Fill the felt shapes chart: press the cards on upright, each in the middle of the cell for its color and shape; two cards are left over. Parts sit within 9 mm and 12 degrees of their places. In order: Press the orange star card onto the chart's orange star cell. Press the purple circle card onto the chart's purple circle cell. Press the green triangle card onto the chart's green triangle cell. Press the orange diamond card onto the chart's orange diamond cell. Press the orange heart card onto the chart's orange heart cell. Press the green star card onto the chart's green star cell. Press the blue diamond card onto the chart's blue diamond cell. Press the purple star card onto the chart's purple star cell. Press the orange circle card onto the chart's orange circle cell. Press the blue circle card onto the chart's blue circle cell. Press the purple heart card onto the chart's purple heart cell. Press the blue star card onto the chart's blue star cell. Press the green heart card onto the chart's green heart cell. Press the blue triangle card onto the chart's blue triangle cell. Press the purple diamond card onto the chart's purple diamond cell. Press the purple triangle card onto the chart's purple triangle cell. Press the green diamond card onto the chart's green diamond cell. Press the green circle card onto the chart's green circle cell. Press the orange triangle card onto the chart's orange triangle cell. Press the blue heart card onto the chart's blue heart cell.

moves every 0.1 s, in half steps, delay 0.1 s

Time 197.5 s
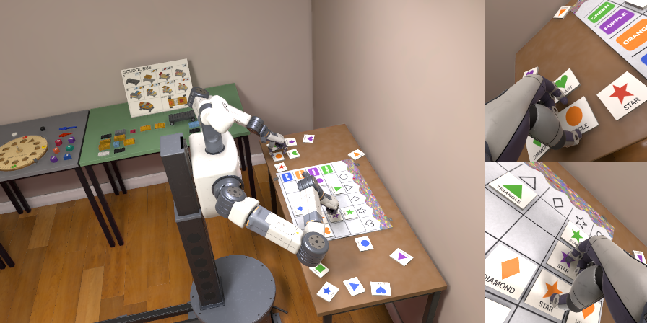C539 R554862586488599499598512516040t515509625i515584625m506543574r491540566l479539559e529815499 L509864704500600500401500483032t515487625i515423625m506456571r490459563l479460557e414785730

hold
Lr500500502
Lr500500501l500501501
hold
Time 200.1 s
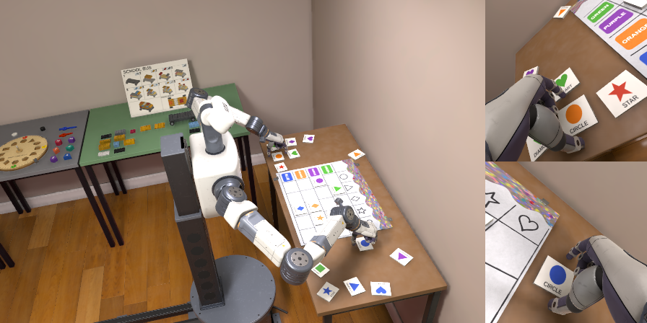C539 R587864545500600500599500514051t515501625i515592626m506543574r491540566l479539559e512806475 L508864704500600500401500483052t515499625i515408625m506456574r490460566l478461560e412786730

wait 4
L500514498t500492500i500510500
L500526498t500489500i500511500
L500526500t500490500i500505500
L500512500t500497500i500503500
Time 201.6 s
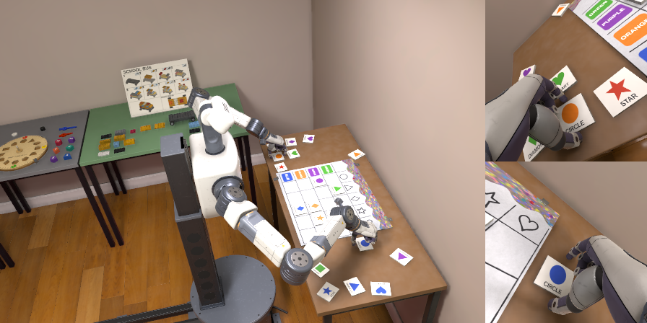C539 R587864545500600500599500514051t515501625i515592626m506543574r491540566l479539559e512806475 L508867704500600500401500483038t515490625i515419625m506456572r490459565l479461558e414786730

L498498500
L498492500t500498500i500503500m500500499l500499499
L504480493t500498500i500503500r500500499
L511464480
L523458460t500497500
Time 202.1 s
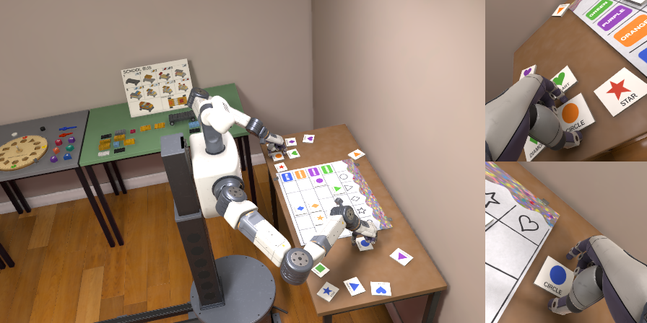C539 R587864545500600500599500514051t515501625i515592626m506543574r491540566l479539559e512806475 L508865703500600500401500483036t515489625i515421625m506456571r490459563l479460557e413786730

L534462442
L542474423
L549484411
L551494403i500503500
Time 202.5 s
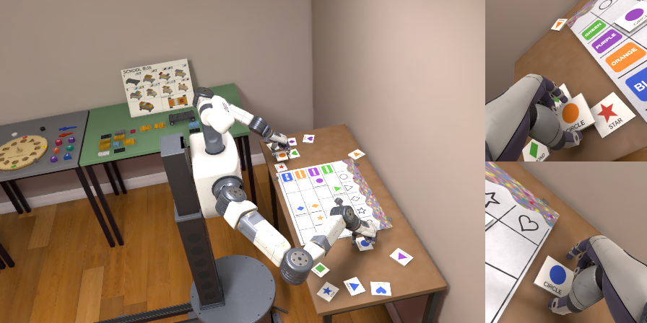C539 R587864545500600500599500514051t515501625i515592626m506543574r491540566l479539559e512806475 L514858693500600500401500483035t515489625i515421625m506456571r490459563l479460557e422787733

L553498401500502500500
L550500398e651512493
L547500400
L547500402
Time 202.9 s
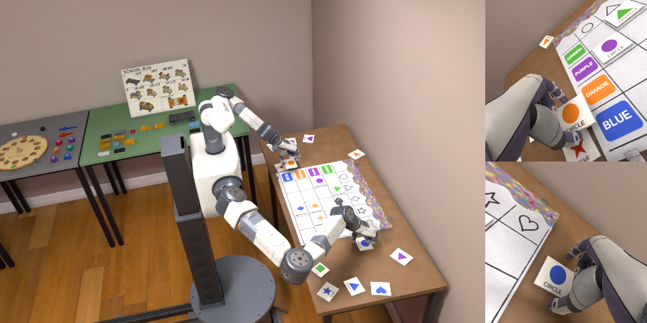C539 R587864545500600500599500514051t515501625i515592626m506543574r491540566l479539559e512806475 L524857674500600500401500484035t515489625i515421625m506456571r490459563l479460557e449791734

L547504400
L541506407
L535510416e608516448
L527514434e582514453
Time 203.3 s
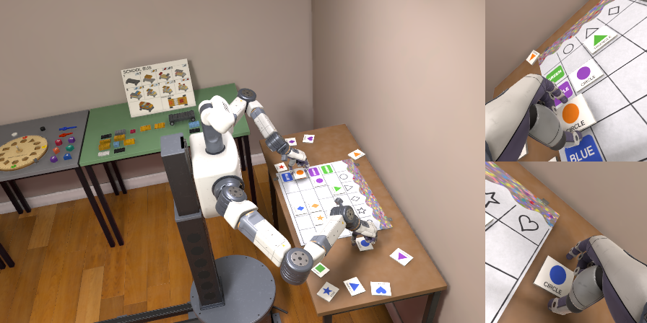C539 R587864545500600500599500514051t515501625i515592626m506543574r491540566l479539559e512806475 L533858655500600500401500484035t515489625i515421625m506456571r490459563l479460557e476794727

L518520455e552516469
L510526476e527520479
L504530491e510518492
L500526498e503512497
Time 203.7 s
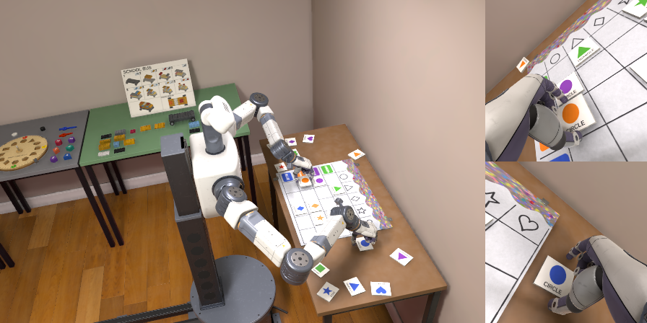C539 R587864545500600500599500514051t515501625i515592626m506543574r491540566l479539559e512806475 L537862645500600500401500484035t515489625i515421625m506456571r490459563l479460557e488797720

hold
L500504500
hold
hold
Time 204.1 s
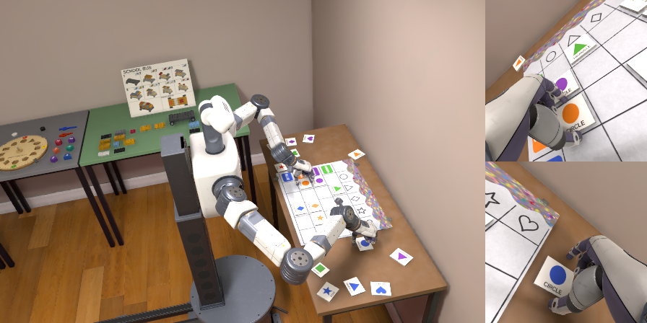C539 R587864545500600500599500514051t515501625i515592626m506543574r491540566l479539559e512806475 L537865645500600500401500484035t515489625i515421625m506456571r490459563l479460557e489799719

R500514500t500511500i500489500 Lt500499500i500501500
R500526500 Lt499500500i500501500
R498526500t500506500i500496500 Lt500502500i500498500
R500514500t500502500i500499500m500500499r500500499l500500499 L500496500t500503500i500497500
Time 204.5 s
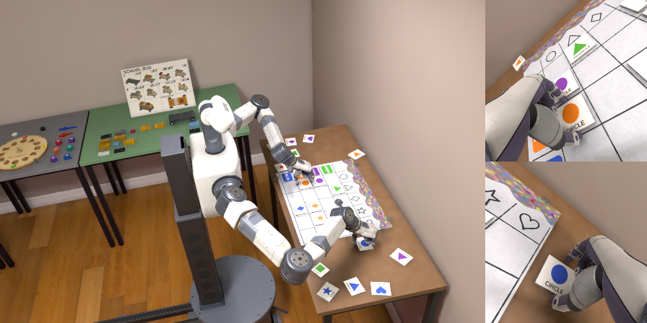C539 R587866545500600500599500514039t515509625i515583626m506543574r491540566l479539559e512807476 L537865645500600500401500484036t515489625i515421625m506456571r490459563l479460557e489799719

Rt500502500i500499500m500500498r500500498 L496488499
Rl500500498 L490480498499500504500t500499500i500497500m500500501r500500501l500500501
Rm500500498r499500498 L473484494497500512500t500499500m500500502r500500502
Ri501498500 L457490490498500518500m500500503l500500502
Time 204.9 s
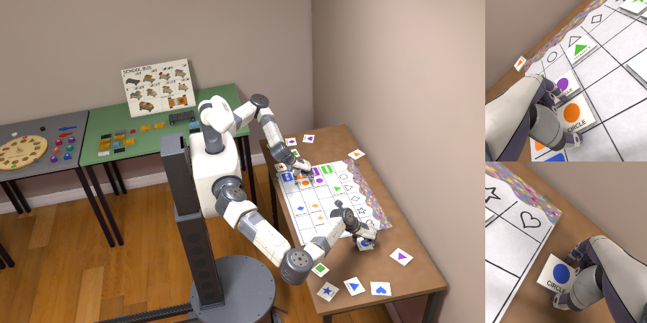C539 R587867545500600500599500514037t514511625i515582626m506543572r491540564l479539558e512807476 L536863645499600500401499484040t515492625i515418625m506456571r490459563l479460557e488798719

L459498491498500518500r500500502
L473506492499500512500r500501501l500501501
L489524495499500506500r500501501
L496534499e501514496
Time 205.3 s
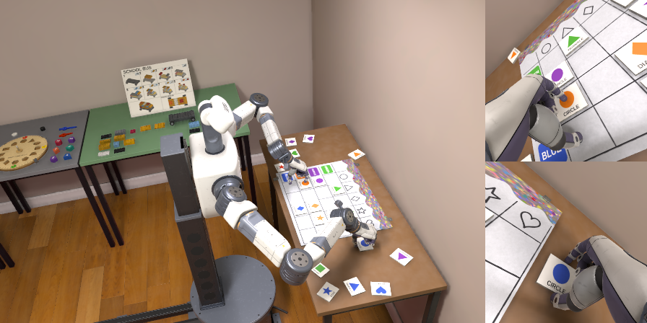C539 R587867545500600500599500514037t515511625i515582626m506543571r490540563l478539557e512807476 L528862643489599498402489484039t515491625i515417625m506456574r490459566l478460559e488797720

L498512502e500498502
Rt501503500i500498500 L496492501i501497501e502486502
L498486502i501498501
R500506500i500498500
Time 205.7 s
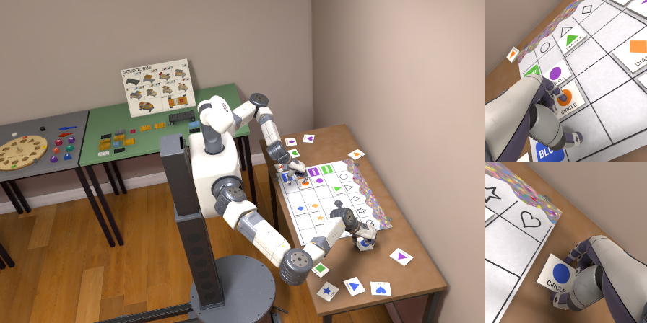C539 R587867545500600500599500514036t515511625i515581625m506543571r490540563l478539557e512807476 L528863643490599498402489484040t515491625i515416625m506456574r490460566l478461559e488797720

hold
Li500501500
hold
hold
hold
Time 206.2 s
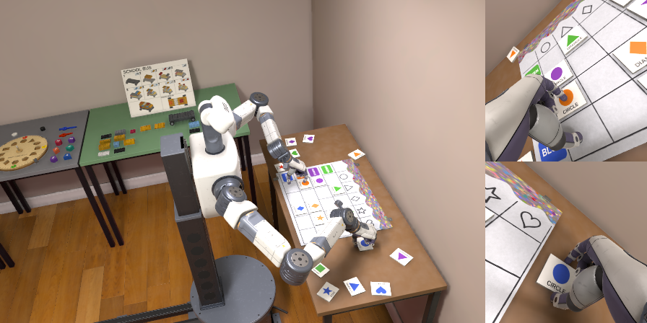C539 R587867545500600500599500514036t515511625i515580625m506543571r490540563l478539557e512807476 L528861643488599498402488484040t515491625i515416626m506456574r490460566l478461559e488796720

L504500499
hold
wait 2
R500504500 L504490509500502500500t500507500i500493500
R500500500 L505480522500506500500i500492500
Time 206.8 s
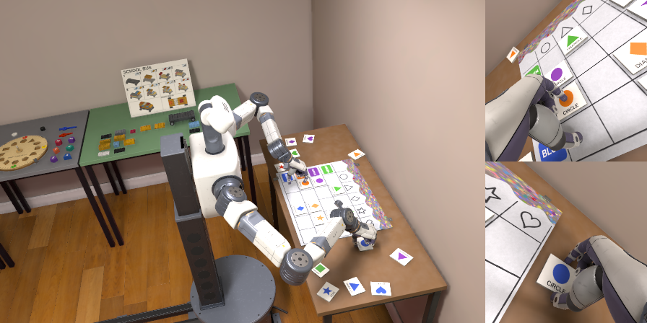C539 R587867545500600500599500514036t515511625i515580625m506543571r490540563l478539557e512807476 L528861643488599498402488484040t515491625i515416626m506456574r490460566l478461559e489796720

R500496500 L510476539500508498500t500506500
R498488502 L513480552500508498500
R491472512t499503500i500497500 L517488563501508496500
R479458528 L519494570500508498500
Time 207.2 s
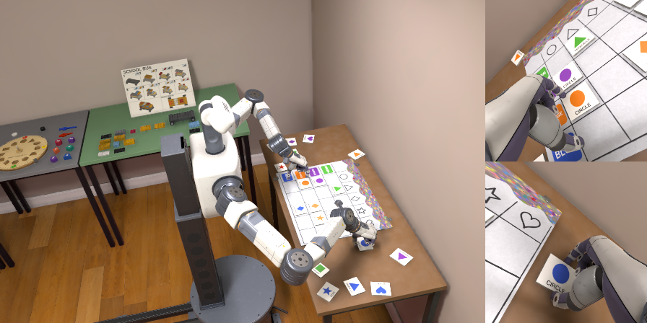C539 R587866545500600500599500514035t515512625i515581625m506543571r490540563l478539557e512807476 L530857649489599499401489488051t515498625i515408626m506456574r490460566l478461559e481793724

R466458552 L520498574500508498500
R454466570 L520500574498510498500
R442480583i500497500e532506532 L518500574499510496500
R434490592e538512541 L520500574501508496500
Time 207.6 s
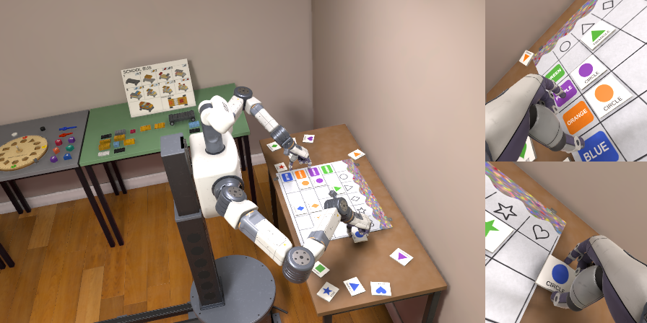C539 R581859554500600500599500514034t514513625i515580626m506543571r490540563l478539557e515807478 L534856663490600499401490494051t515498625i515408626m506456574r490460566l478461559e468791730

R431498595e541518552 L518500574500508498500
R433500596 L520500574500508498500
R433502598 L520500574501508496500
R433502598t501503500 L520500574501508496500
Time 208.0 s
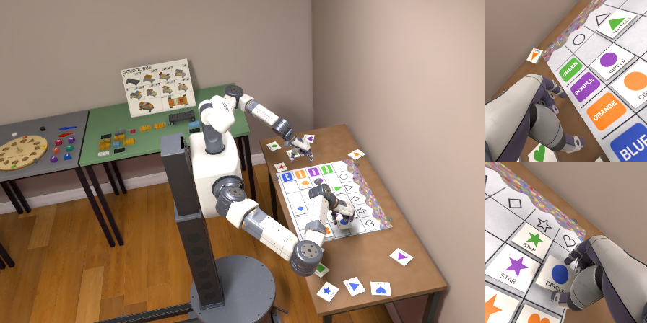C539 R568857572500600500599500514034t514513625i515579626m506543571r490540563l478539557e522810487 L537856677492600500400492500051t515498625i515408626m506456574r490460566l478461559e457789733

R433500598500498502500e544526586 L518502574498508498500
R433500596e541524593 L520500574498510498500
R433500596e537524601 L520500574501510496500
R431500597e531526607 L520500574501508496500
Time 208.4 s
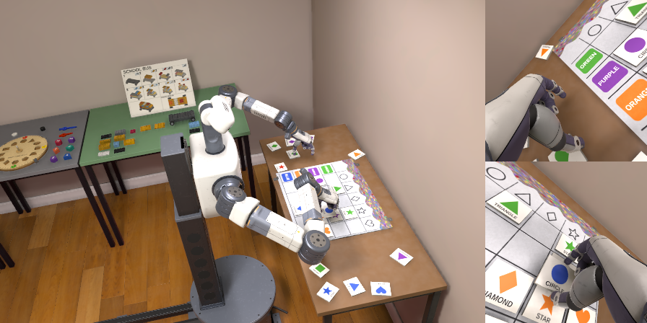C539 R555857591500600500599500515033t515513625i515579626m506543571r490540563l478539557e531815504 L541856692494600500400494506051t515498625i515408626m506456574r490460566l478461559e450789734

R431500597e525522614 L518502574500508498500
R433500598 L518500574500508498500
R433500596 L518500574500508498500
R431502597e506506620 L518500574499508496500
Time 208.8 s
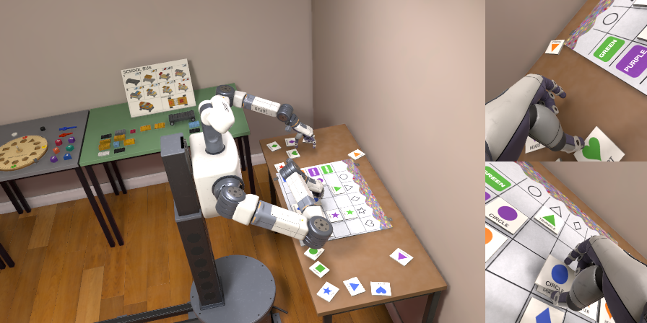C539 R542857610500600500599500515033t515513625i515579626m506543571r490540563l478539557e536820525 L545856706496600500401496512051t515498625i515408626m506456574r490460566l478461559e447788735

R431502599e512472622 L520500574499510496500
R433504596500498500500e508460619 L520500576501510496500
R442508585e491488605 L520504574500510498500
R451510573e477516585 L519508572500508498500
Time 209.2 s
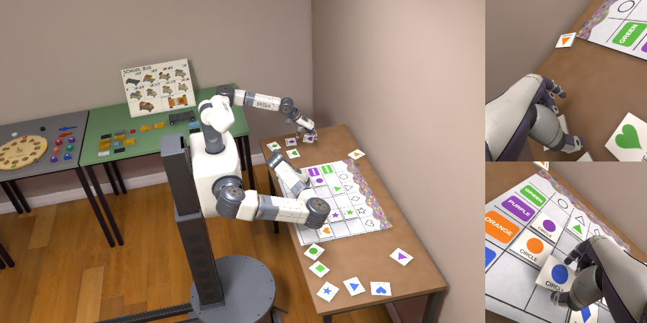C539 R528858629500600500599500515033t515513625i515579626m506543571r490540563l478539557e537817549 L549856721498600500402498518051t515498625i515408626m506456574r490460566l478461559e447788735

R463516553 L518512564500508498500
R476522534 L514518554501508496500
R488530516t499503500 L510530539500508498500e525506497
R497532505 L506536526500506498500e523506497
